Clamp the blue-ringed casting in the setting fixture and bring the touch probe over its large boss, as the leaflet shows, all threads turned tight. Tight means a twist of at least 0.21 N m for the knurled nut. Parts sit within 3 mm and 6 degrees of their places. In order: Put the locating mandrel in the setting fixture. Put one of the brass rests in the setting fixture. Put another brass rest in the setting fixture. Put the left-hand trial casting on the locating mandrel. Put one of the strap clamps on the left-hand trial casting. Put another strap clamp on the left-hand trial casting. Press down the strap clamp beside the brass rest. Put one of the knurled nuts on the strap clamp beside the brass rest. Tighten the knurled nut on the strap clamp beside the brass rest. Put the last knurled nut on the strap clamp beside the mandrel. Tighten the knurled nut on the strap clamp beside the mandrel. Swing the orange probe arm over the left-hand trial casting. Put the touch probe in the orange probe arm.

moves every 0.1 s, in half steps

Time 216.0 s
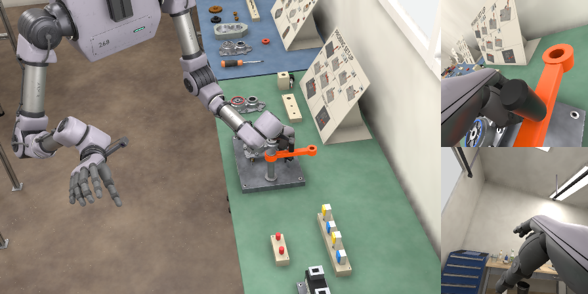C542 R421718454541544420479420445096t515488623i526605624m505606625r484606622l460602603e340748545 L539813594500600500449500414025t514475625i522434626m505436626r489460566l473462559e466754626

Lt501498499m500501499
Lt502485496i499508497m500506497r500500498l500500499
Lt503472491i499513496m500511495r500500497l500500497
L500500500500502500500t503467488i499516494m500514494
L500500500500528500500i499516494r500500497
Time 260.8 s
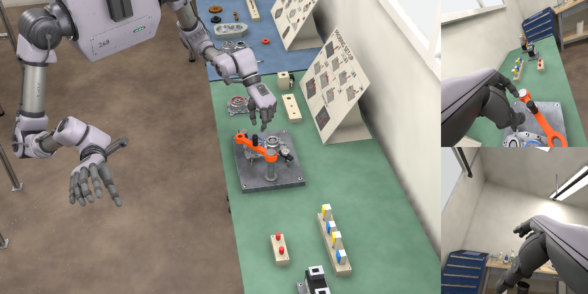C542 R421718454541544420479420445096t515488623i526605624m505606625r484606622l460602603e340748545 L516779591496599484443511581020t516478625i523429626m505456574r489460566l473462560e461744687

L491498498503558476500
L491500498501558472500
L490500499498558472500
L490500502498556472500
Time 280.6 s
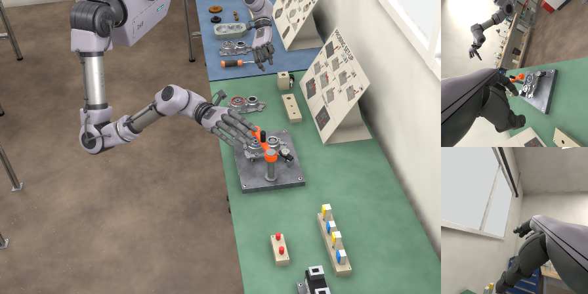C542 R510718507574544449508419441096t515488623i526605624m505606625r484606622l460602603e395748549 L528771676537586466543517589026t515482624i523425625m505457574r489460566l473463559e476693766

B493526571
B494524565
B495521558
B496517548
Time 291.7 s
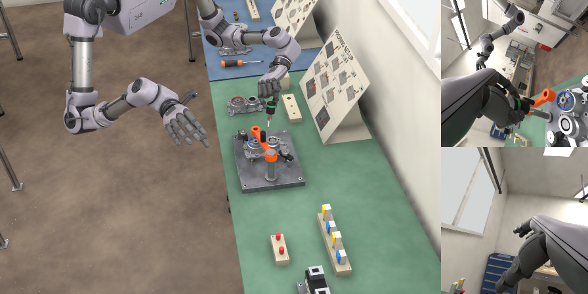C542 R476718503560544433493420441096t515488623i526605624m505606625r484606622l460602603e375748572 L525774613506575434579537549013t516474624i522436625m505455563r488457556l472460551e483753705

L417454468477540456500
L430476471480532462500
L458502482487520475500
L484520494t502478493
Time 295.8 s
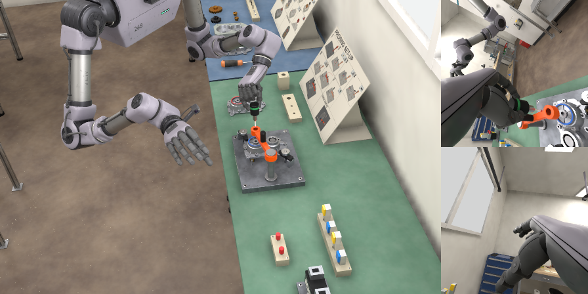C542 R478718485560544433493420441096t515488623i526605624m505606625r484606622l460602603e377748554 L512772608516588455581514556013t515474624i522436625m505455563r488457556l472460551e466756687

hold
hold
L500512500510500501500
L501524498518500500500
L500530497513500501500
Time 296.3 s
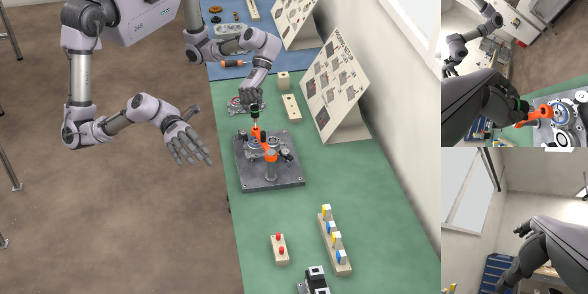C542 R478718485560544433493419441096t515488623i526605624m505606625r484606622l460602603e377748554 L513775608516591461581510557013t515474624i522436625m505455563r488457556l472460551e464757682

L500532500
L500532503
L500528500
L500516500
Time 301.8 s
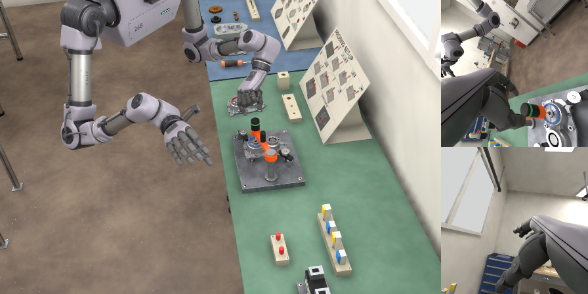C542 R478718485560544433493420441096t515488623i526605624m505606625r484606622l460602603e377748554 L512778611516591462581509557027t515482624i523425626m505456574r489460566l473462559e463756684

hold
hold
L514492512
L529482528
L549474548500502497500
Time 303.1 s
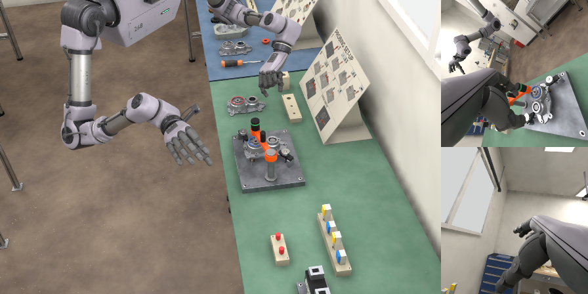C542 R478718485560544433493420441096t515488623i526605624m505606625r484606622l460602603e377748554 L531773630516591463581509557026t515482624i523425626m505456574r489460566l473462559e493738720

hold
hold
hold
hold
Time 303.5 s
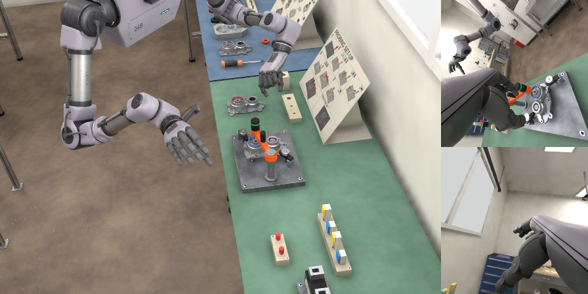C542 R478718485560544433493419441096t515488623i526605624m505606625r484606622l460602603e377748554 L531773630516591463581509557026t515482624i523425626m505456574r489460566l473462559e493738720

hold
hold
hold
hold
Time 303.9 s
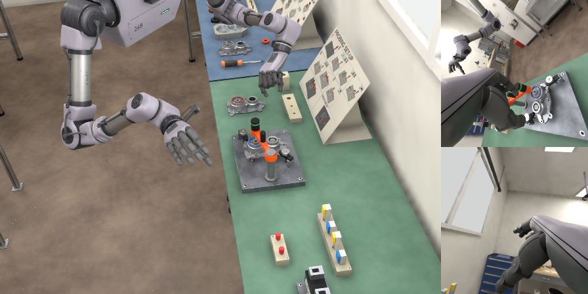C542 R478718485560544433493420441096t515488623i526605624m505606625r484606622l460602603e377748554 L531773630516591463581509557026t515482624i523425626m505456574r489460566l473462559e493738720

done
